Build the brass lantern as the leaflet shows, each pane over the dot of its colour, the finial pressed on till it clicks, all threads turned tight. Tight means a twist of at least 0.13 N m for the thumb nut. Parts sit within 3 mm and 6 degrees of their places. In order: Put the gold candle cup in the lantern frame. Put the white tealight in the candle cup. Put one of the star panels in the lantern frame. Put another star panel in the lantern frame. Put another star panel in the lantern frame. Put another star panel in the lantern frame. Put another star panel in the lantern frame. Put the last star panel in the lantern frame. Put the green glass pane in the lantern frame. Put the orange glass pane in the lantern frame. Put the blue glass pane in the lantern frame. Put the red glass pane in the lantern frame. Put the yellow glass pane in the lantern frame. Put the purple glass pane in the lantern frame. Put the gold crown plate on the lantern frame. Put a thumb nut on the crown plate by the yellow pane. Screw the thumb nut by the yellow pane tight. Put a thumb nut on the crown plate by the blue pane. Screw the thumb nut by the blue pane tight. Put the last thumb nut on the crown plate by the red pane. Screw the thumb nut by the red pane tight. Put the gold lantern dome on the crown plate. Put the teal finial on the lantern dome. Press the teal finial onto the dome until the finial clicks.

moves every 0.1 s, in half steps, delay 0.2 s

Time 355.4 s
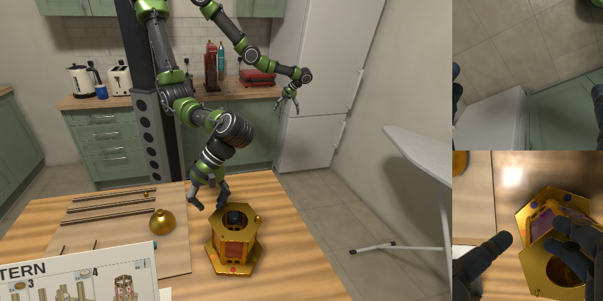C533 R490614357501600500594499534035t500476645i512533648m488523646e457565434 L599632576500600500405500531126t500575645i512426647m488426647e534548571

Ri500500501
R498496498t500501500i500495499m500498500
R498482498i500493499
R498468498i500492498m500499500
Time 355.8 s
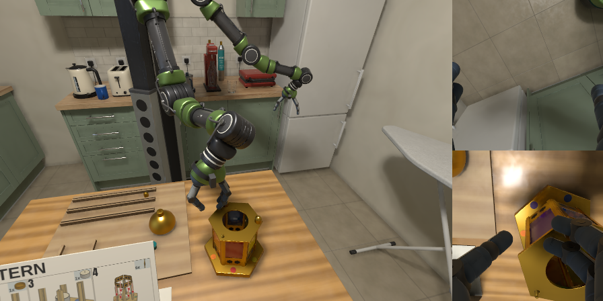C533 R490614357500600500594500534034t500476645i512531648m488523646e457565434 L599632576500600500405500531126t500575645i512426647m488426647e534548571

R498458500i500493499
R496462502t500503499i500497499m500498499
Rt500501500i500498500m500500501
Rt500503500i500498500m500498500
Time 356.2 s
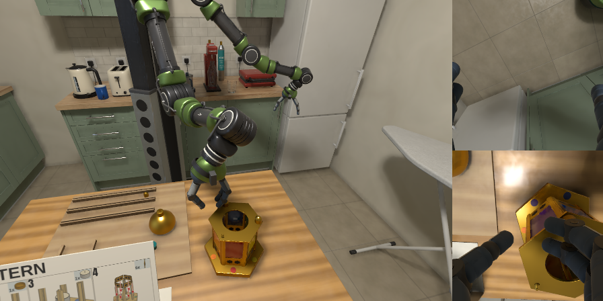C533 R490610356500600500594500534028t500477645i512523646m488522646e458564433 L599632575500600500405500531126t500575645i512426647m488426647e534548571

R498496502t500499501m500501501
Ri500499500
Rm500501500
R500500502
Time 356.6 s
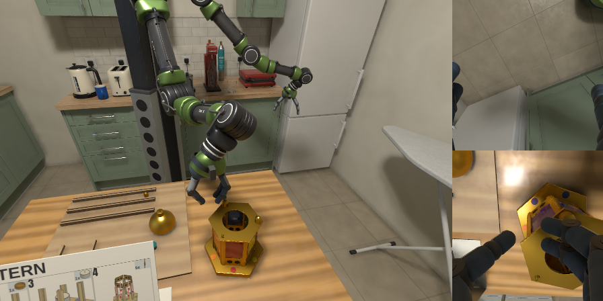C533 R490608356500600500594500533026t500478645i512521646m488521647e458564433 L599632576500600500405500531126t500575645i512426647m488426647e534548571

R510506502
R518514504
R518522502
R512526502
R504528502
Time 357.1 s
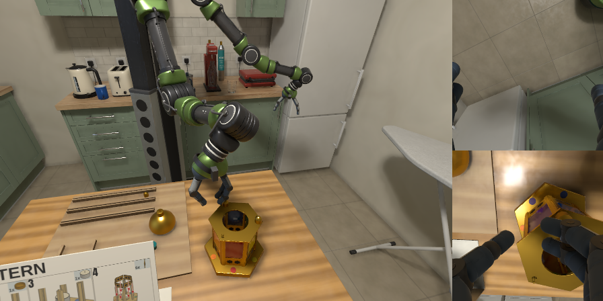C533 R492610357499600500594501533027t500478646i512521646m488521647e459564433 L599632576500600500405500531126t500575645i512426647m488426647e534548571

R500528502
R498520502
hold
Ri500503501
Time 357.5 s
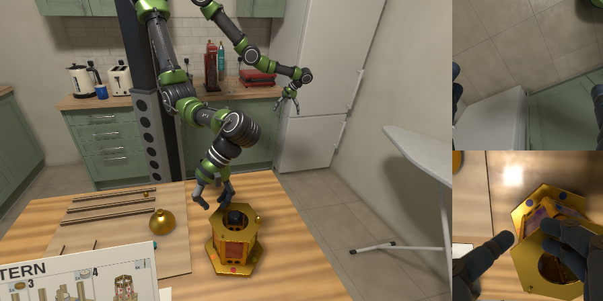C533 R493614357500600500594501533026t500478646i512520646m488522647e459564433 L599632575500600500405500531126t500575645i512426647m488426647e534548571

Ri500504502
R500504500500500500500i500505502
hold
R500506500500476500500t500501500i500503502m500499500
R500508502500434500500i500504502
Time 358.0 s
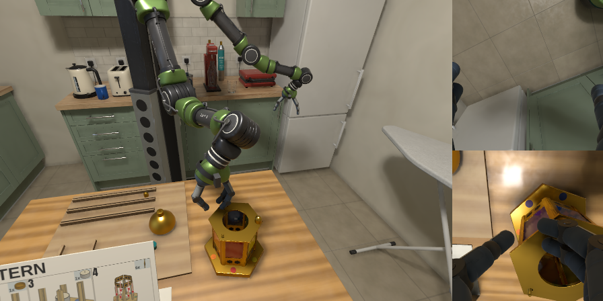C533 R493614357500600500594500534025t500478646i512518646m488522647e459564433 L599632576500600500405500531126t500575645i512426647m488426647e534548571

R500508504500394500500
R500506504500370500500m500499500
R494504508498382502500t500505500i500495500m500497501
R490504512498420504500m500500502
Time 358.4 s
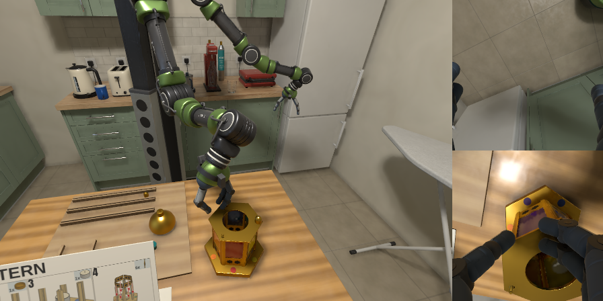C533 R494615356501600500577499563023t500479646i512520647m488516645e457566436 L599632575500600500405500531126t500575645i512426647m488426647e534548571

Rt500505500m500501503
R496506506498484502500t500505500i500494500m500501503
R500504502t500505500i500494500m500500502
Rt500501500i500499500m500502501
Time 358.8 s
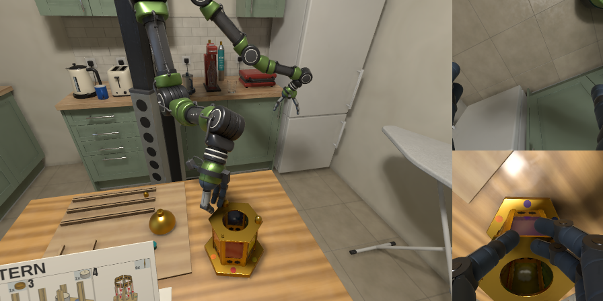C533 R493615357500600500543500590010t500484646i512514647m488509646e451569443 L599632576500600500405500531126t500575645i512426647m488426647e534548571

Rt500507497i500494498m500496499
Rt500513495i500490496m500491497
Rt500515493i500489495m500490496
Rt500509496m500493497
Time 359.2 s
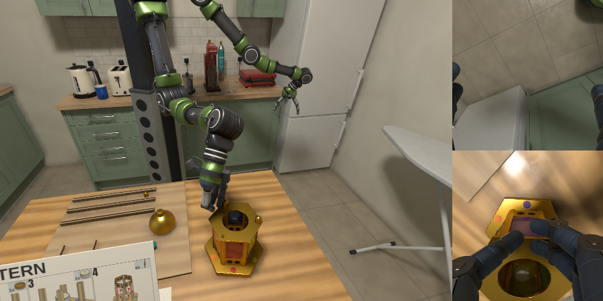C533 R493615357500600500542500591000t500492643i512508645m488506645e451569443 L599632576500600500405500531126t500575645i512426647m488426647e534548571

Rt500494503i500505502m500507502
Rt500493504m500508503
Rm500509503
Rm500509503
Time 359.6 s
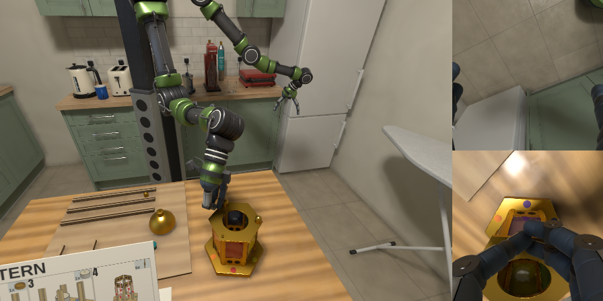C533 R493615357500600500542500591000t500494643i512506645m488505645e451569443 L599632576500600500405500531126t500575645i512426647m488426647e534548571

R498500502500506500500i500501501m500508503
R498500504500530500500m500508503
R498500504500558500500m500508503
R500500504500580500500m500508503
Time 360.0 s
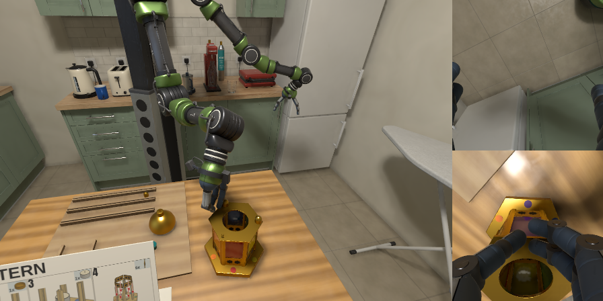C533 R493615357500600500546500589002t500490645i512510647m488508646e451569443 L599632575500600500405500531126t500575645i512426647m488426647e534548571

R502502502500590500500
R504502500500596500500
R504504500500592502500
R502504500500570502500
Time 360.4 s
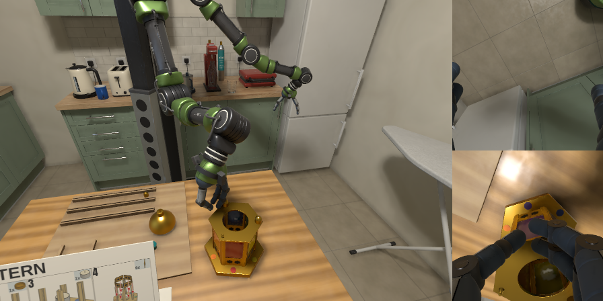C533 R492615357501600500580499560003t500490646i512510647m488510647e456567438 L599632576500600500405500531126t500575645i512426647m488426647e534548571

Rt500496500i500504500m500509501
R496502502t500489500i500510500m500517500
R494502504i500510500m500518500
R496500506i500511500m500515500
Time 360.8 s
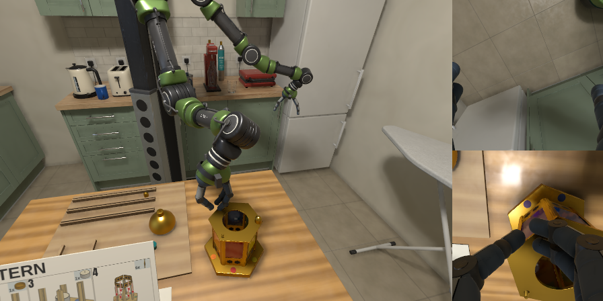C533 R493615357501600500594500535007t500488646i512511647m488513647e458564434 L599632576500600500405500531126t500575645i512426647m488426647e534548571

R498500508i500510501m500510500
R500500508i500509501
Rm500506501
Ri500509502m500505501
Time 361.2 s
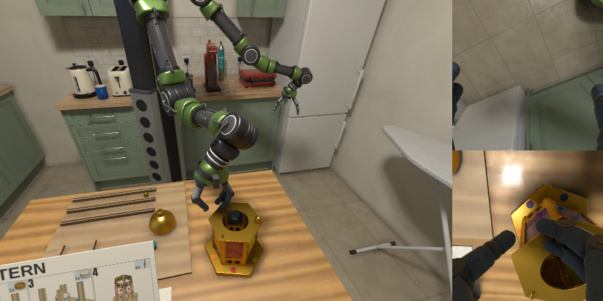C533 R492615357501600500594500533025t500479646i512517645m488524646e458564434 L599632575500600500405500531126t500575645i512426647m488426647e534548571

Ri500509502m500504501
Ri500510502m500503501
hold
R502500506t500497500i500514502m500505501
R500500504i500515502
R500500502i500516502m500505501
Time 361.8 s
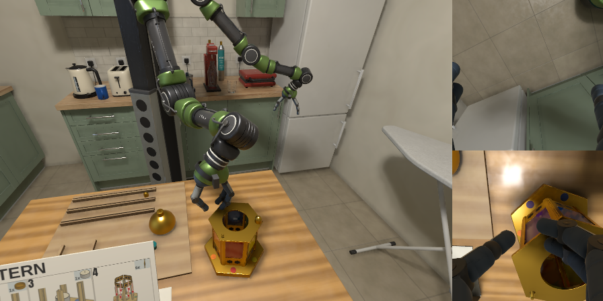C533 R492615357501600500594500533025t500479646i512517645m488524646e458564434 L599632575500600500405500531126t500575645i512426647m488426647e534548571

Ri500516503
Ri500516503m500502501
Rm500501501
Rm500500501
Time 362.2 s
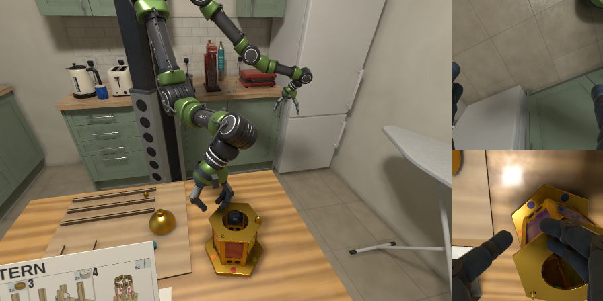C533 R491615357501600500594500533031t500476646i512521646m488527647e458564433 L599632576500600500405500531126t500575645i512426647m488426647e534548571

Ri500515502m500499500
Ri500516502m500498500
hold
Rm500497500
hold
R504502502500492502500t500503500i500506502m500495499
R506502504500456502500t500506498i500499500m500494498
R506502506500414502500t500513496i500492498m500489497
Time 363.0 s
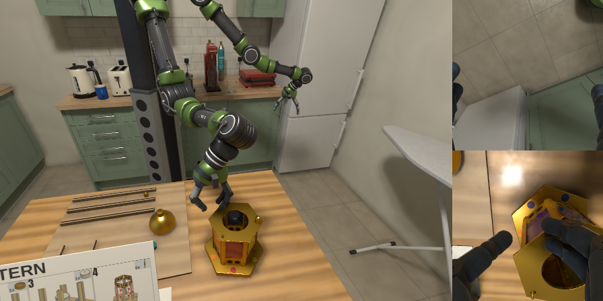C533 R491615357501600500594499534029t500476646i512522646m488523647e458564433 L599632576500600500405500531126t500575645i512426647m488426647e534548571

R504502506500380502500t500518493i500487496m500486495
R498502508500370502500t500514495m500491497
R492502510498400502500t500516493i500485495m500490497
Rt500515492i500485494m500491497
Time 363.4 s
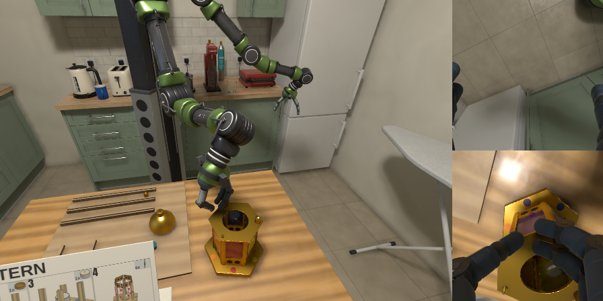C533 R494615356500600501564499576000t500493640i512511643m488506641e454568440 L600632575500600500405500531126t500575645i512426647m488426647e534548571

Rt500514493i500487495m500490497
R500500500498492500500t500507497i500493498m500493498
Rt500502501i500498500m500498500
Rt500487507i500509505m500509505
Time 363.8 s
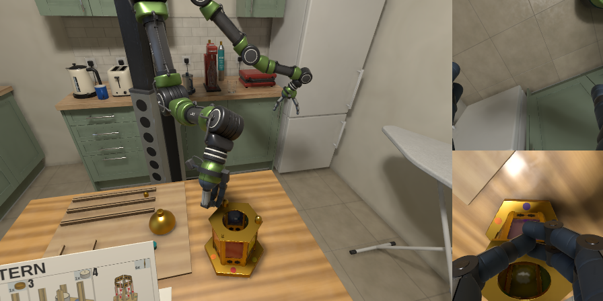C533 R492615358500600500543500590000t500499638i512504642m488504642e451569444 L599632576500600500405500531126t500575645i512426647m488426647e534548571

Rt500490506i500507504m500507504
Rt500492504i500504503m500505503
Rt500507497i500493498m500496499
Rt500518491i500485494m500489495
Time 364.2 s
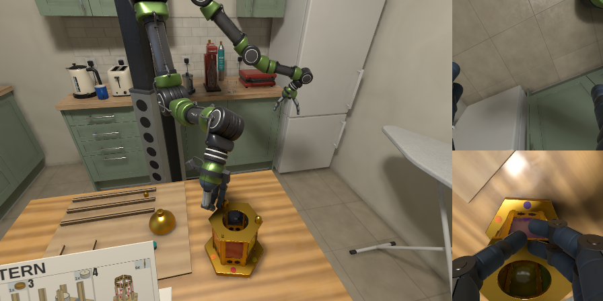C533 R493615357500600500543500590002t500490644i512510646m488507644e451569444 L599632575500600500405500531126t500575645i512426647m488426647e534548571

Rt500518490i500485493m500487494
Rt500511495i500491496m500491496
Rt500492505i500506503m500506503
Rt500491505i500507503m500507503
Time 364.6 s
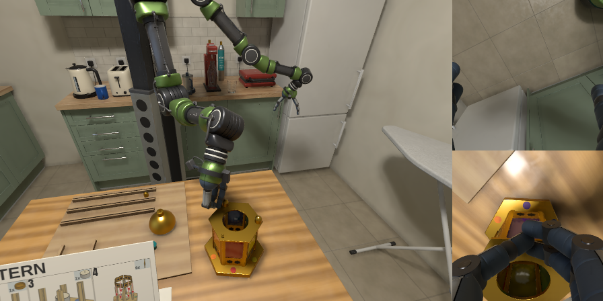C533 R493615357500600500543500590000t500498640i512503644m488503643e451569444 L599632576500600500405500531126t500575645i512426647m488426647e534548571

Rm500507504
Rm500506503
Rm500505502
Rm500505501
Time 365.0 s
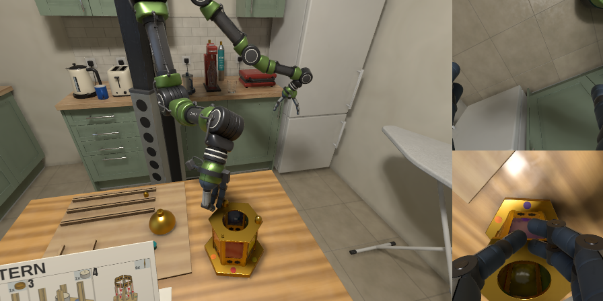C533 R492615357500600500543500590002t500489645i512510646m488508646e451569444 L599632575500600500405500531126t500575645i512426647m488426647e534548571

R498500502500516500500
R498500502500542500500m500506502
R498500502500570500500
R500500502500586500500
R502500500500594500500
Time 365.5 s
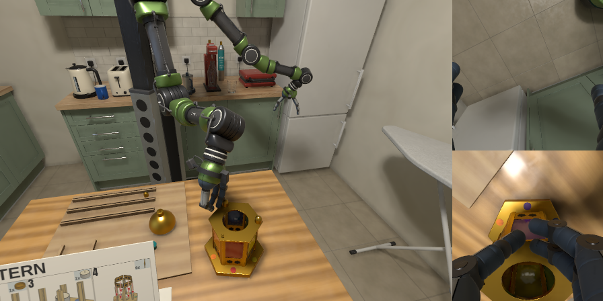C533 R492615358500600500557500582003t500489645i512510646m488509646e452569442 L599632576500600500405500531126t500575645i512426647m488426647e534548571

R504502498500596502500
R504502498500582502500
R502504498500556502500
R498502502t500491500i500509500m500514501
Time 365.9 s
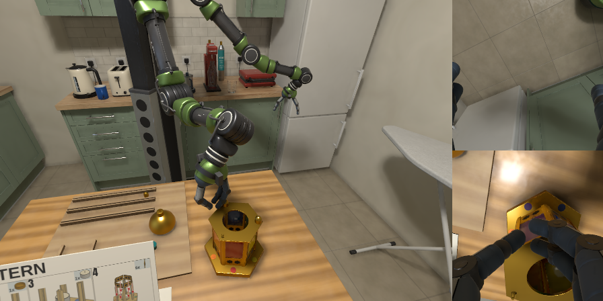C533 R492615358501600500587499550003t500489645i512510646m488509647e456566437 L599632576500600500405500531126t500575645i512426647m488426647e534548571

R494500504t500490500i500510500m500518501
R494500506i500509500m500518500
R496500506i500508500m500515500
R498500508i500506501
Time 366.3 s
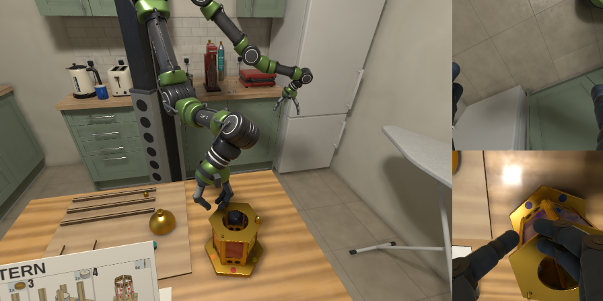C533 R492615357500600499594500533018t500482645i512515646m488518646e458565434 L599632575500600500405500531126t500575645i512426647m488426647e534548571

Ri500505501m500511502
hold
Ri500504501
Rm500509502
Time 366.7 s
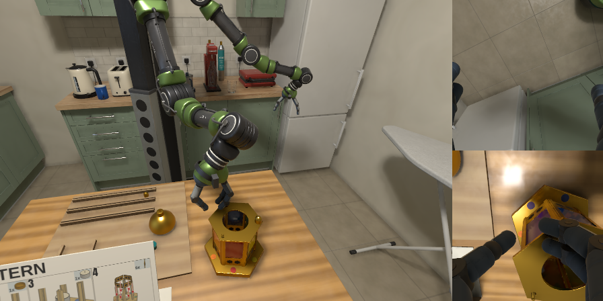C533 R492615357500600500595500532024t500479645i512519646m488522645e458565434 L599632575500600500405500532126t500575645i512426647m488426647e534548571

Rm500509503
Rt500497500i500508501m500512502
R502500506m500512502
R500500504i500509501m500512502
hold
R502500504t500499500i500508501
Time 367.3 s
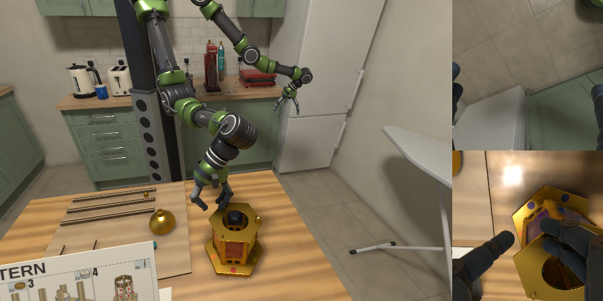C533 R491615357500600500595500532028t500477645i512521646m488522646e458565434 L599632575500600500405500531126t500575645i512426647m488426647e534548571

hold
hold
Ri500508501
hold
Ri500508502
Rm500509502
R504500506500498502500
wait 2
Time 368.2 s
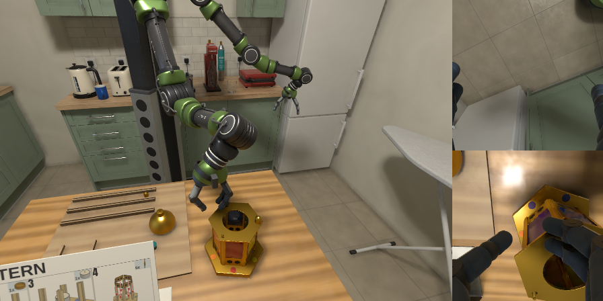C533 R491615357500600500594500533031t500476645i512523647m488524647e458565434 L599632575500600500405500531126t500575645i512426647m488426647e534548571

Rm500508501
R504494506t500502500i500501500m500500499
R504482506t500506499i500496499m500495499
R504468506t500510497i500492498m500491498
R500458504t500511496i500490497m500490497
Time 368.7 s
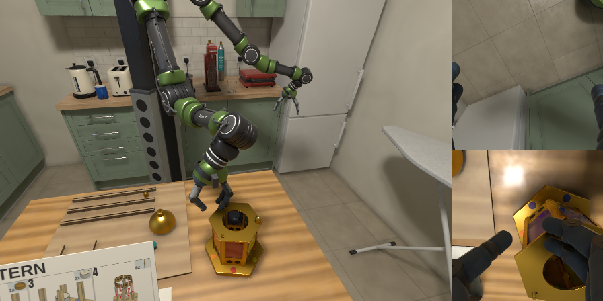C533 R491615357499600500594501533030t500476645i512523647m488524647e458564434 L599632575500600500405500531126t500575645i512426647m488426647e534548571

R498462502t500496501i500502500m500502500
R496474500i500505502
Rt500492503i500506502m500506502
hold
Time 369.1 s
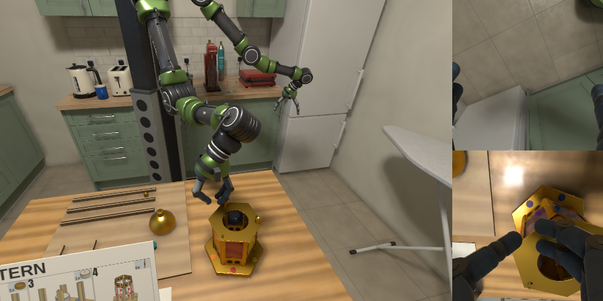C533 R492609358499600500594501534018t500483644i512517645m488517645e459564433 L599632576500600500405500531126t500575645i512426647m488426647e534548571

hold
hold
R516496510496494496500
R532492515494490494500
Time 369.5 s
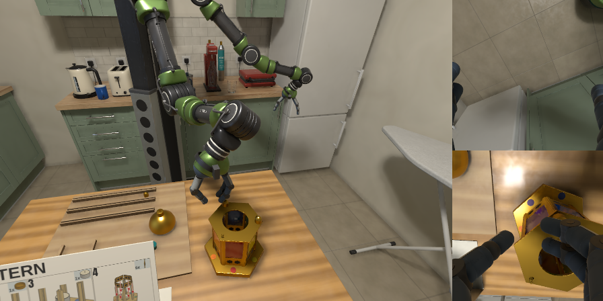C533 R492608357499600500594501534027t500477646i512521647m488522646e459564433 L599632575500600500405500531126t500575645i512426647m488426647e534548571

R545496521496486496500
R547500519502486500500
R534504513
R520504507504494502500
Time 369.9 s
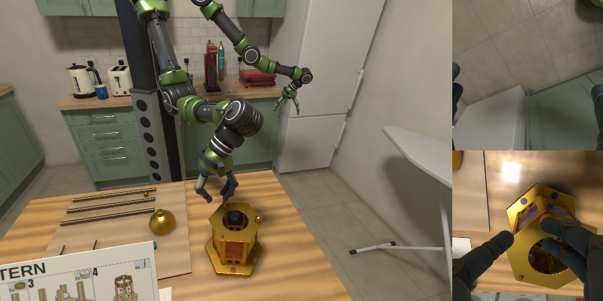C533 R497608359501600498592500538027t500477646i512521647m488522646e460564435 L599632576500600500405500531126t500575645i512426647m488426647e534548571

hold
hold
hold
R496510500
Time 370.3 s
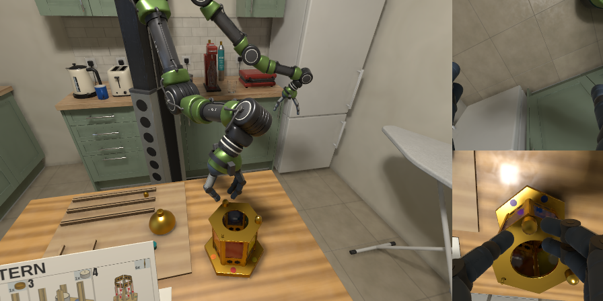C533 R501609361500600500591500542027t500477646i512521647m488522646e461564434 L599632575500600500405500531126t500575645i512426647m488426647e534548571

R496522500
R496534500
R498534500
R498526500
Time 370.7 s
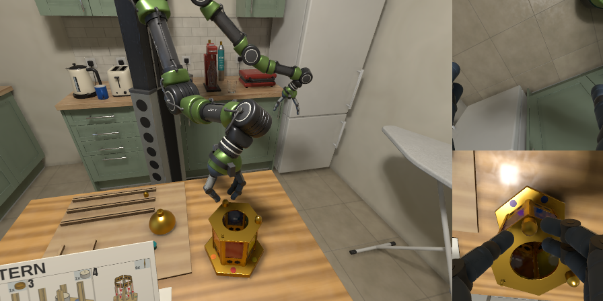C533 R500611361500600500591500542027t500477646i512521647m488522646e461564434 L599632576500600500405500531126t500575645i512426647m488426647e534548571

hold
hold
hold
hold
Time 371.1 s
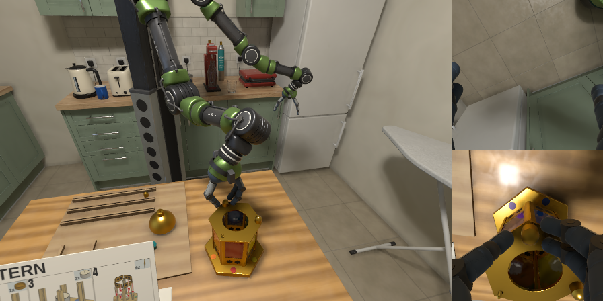C533 R500615360500600500591500542027t500477646i512521647m488522646e461564435 L599632575500600500405500531126t500575645i512426647m488426647e534548571

R498500502500458500500t500503500i500498500m500499500
R500500500500414500500t500506498i500496499m500496499
R500502500500376500500t500503499i500498499m500498499
R498498500500370500500t500503500i500497500m500497500
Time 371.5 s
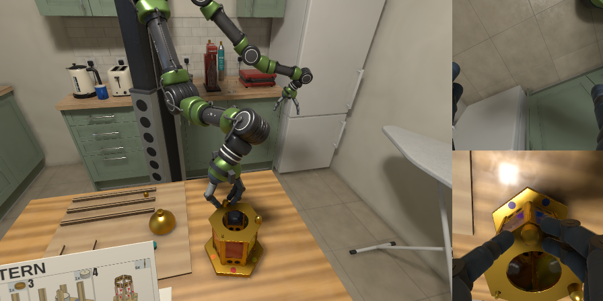C533 R500615360500600500587500550025t500479646i512520647m488521646e461564435 L599632575500600500405500531126t500575645i512426647m488426647e534548571

R496498500498402500500t500502501i500497501m500497501
Rt500503501i500497501m500497501
R498498500498478500500t500504500i500496500m500496500
Rt500505500i500495500m500495500
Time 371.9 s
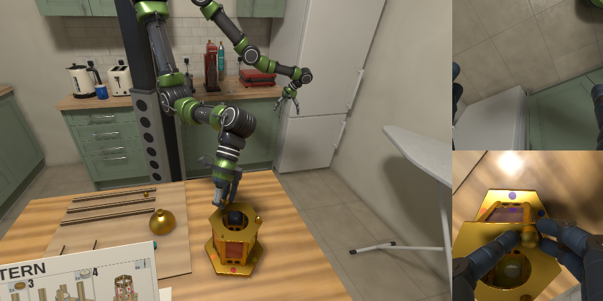C533 R500615360500600500538500592017t500483645i512517647m488517647e453569443 L599632576500600500405500531126t500575645i512426647m488426647e534548571

R500500500500498500500t500505500i500495500m500495500
Rt500499500i500495500m500498500
Rt500510496i500493497m500492497
Rt500519490i500487493m500486493
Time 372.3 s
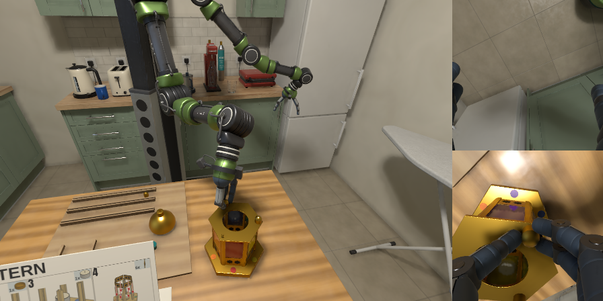C533 R501615360500600500535500594011t500486646i512513647m488514647e453569444 L599632575500600500405500531126t500575645i512426647m488426647e534548571

Rt500515493i500491495m500490495
Rt500516492i500490495m500489495
R498496502t500521489i500486493m500484493
Rt500522488i500484492m500482492
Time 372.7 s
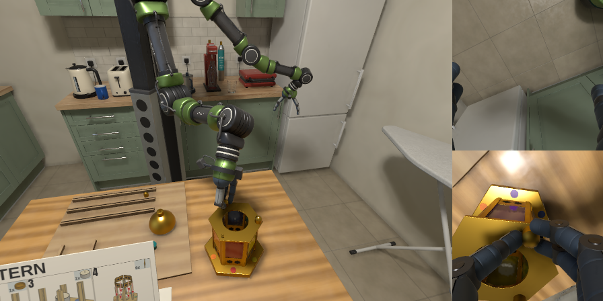C533 R500615360500600500535500594007t500488644i512511645m488513646e453569444 L599632575500600500405500531126t500575645i512426647m488426647e534548571

Rt500519490i500487494m500484493
Rt500521488i500485493m500482492
Rt500524487i500483492m500480491
Rt500525486i500482492
R498496504500516500500m500479490
R498496504500544500500
R498496504500570500500
R498496504500586500500
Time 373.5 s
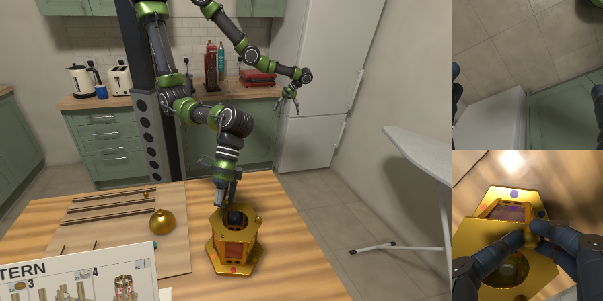C533 R500615360500600501542500591006t500488644i512510645m488513646e454569443 L599632575500600500405500531126t500575645i512426647m488426647e534548571

R498496504500594500500
R500496504498596502500
R500496502498582502500i500487493m500477490
R500496502498556502500
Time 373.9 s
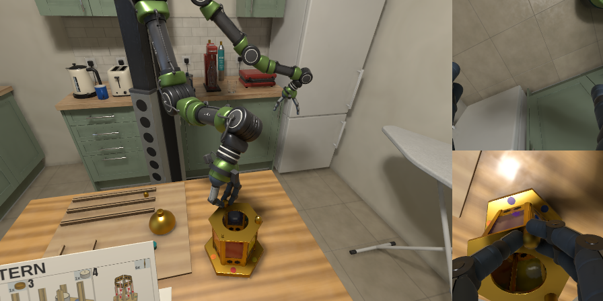C533 R500615361501600501579499562005t500489644i512506645m488514646e458566438 L599632575500600500405500531126t500575645i512426647m488426647e534548571

Rt500513494i500496498m500488496
R500496500t500501500i500502501m500499500
R500496502t500499500i500504501m500501500
Rt500497500i500505501m500502500
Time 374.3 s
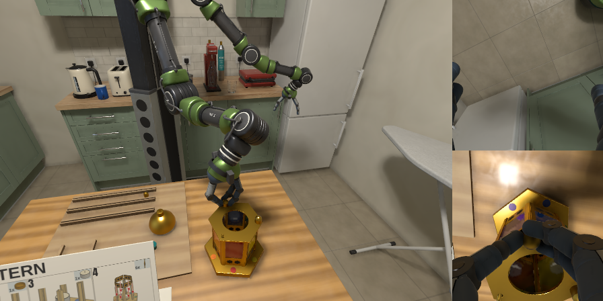C533 R500615361500600500591500542004t500488644i512504644m488515646e461564435 L599632576500600500405500531126t500575645i512426647m488426647e534548571

R498498502500500500500t500497499i500506500m500503499
R498498502t500495500i500512501m500504500
Rt500494501i500515502m500505500
R498498502t500496501i500514502m500503501
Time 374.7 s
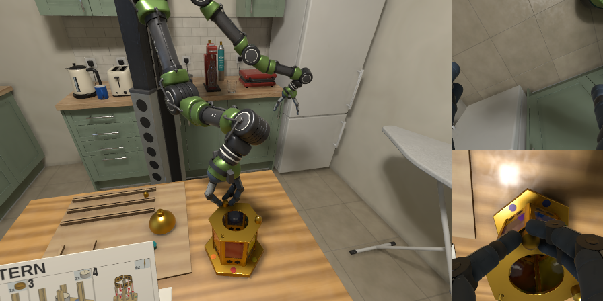C533 R500615361500600500591500541014t500484644i512510645m488518646e461564435 L599632576500600500405500531126t500575645i512426647m488426647e534548571

Ri500506501m500500501
Rt500499501i500501501
hold
hold
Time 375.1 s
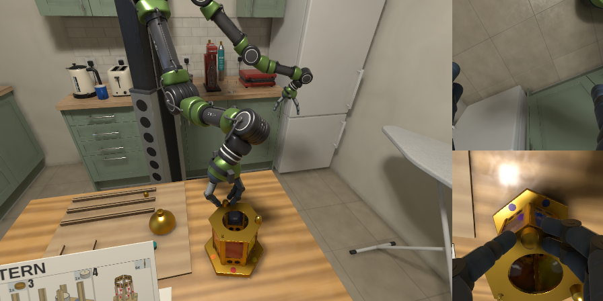C533 R500615361500600500591500541024t500479646i512521647m488520647e461564435 L599632576500600500405500531126t500575645i512426647m488426647e534548571

R498500498500474500500i500499500
R500500496500446500500
R500500494500422500500
R500500496500418500500t500505500i500495500m500495500
R498500498500438500500m500494500
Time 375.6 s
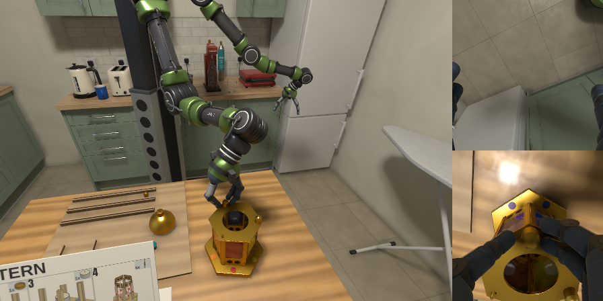C533 R500615361500600500580500560024t500479646i512520647m488520647e459566438 L599632576500600500405500531126t500575645i512426647m488426647e534548571

Rt500506500i500494500m500494500
Rt500506500i500494500m500494500
Rt500505500i500494500m500499500
R498500500t500505498i500496499m500495498
